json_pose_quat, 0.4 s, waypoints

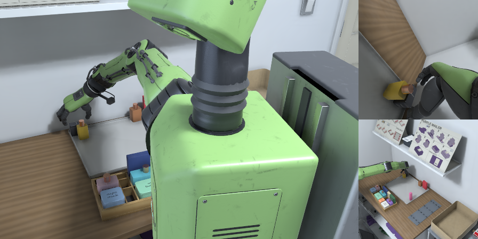R 348 -775 72, 14 -44 -89, 95 30 0, 67, tips 15 6 125, 24 88 125, 7 88 126, -10 40 66. Base. Camera 158 340 662, -15 -86 -48, -99 16 2
{"arm": {"position": [0.348, -0.775, 0.072], "rotation": [0.191, 0.575, 0.783, -0.142], "gripper": 0.067, "thumb": [0.015, 0.006, 0.125], "index": [0.024, 0.088, 0.125], "middle": [0.007, 0.088, 0.126], "ring": [-0.010, 0.040, 0.066]}, "base": [0.000, 0.000, 0.000]}

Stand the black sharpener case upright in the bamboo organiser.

{"arm": {"position": [0.349, -0.776, 0.046], "rotation": [0.189, 0.574, 0.785, -0.139], "ring": [-0.010, 0.041, 0.066]}}
